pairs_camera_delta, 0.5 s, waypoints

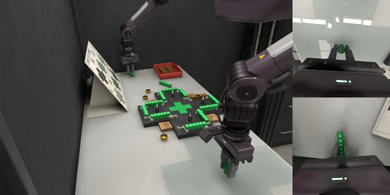R -106 -165 1394, 6 88 47, -90 25 -36, 17. L 236 206 596, 6 89 46, -20 -44 87, 25. Base. Camera 511, -6 -88 -46

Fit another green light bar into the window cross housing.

R: position x=-2 y=-55 z=-34 rotation rx=+0.0 ry=-0.9 rz=-0.3 grip=-8 | L: position x=+0 y=-2 z=-1 rotation rx=+0.1 ry=+0.0 rz=+0.0 grip=-25 | base forward=+0 left=+0 turn_left=+0.0
